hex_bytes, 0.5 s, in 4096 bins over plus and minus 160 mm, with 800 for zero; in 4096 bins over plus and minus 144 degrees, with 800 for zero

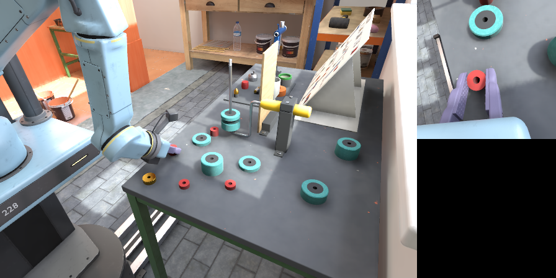R -114 430 561, 50 64 58, 75 1 -66, 25. Camera 452, -3 58 81, 100 5 0

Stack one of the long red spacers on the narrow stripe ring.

B95877668800800800FFF
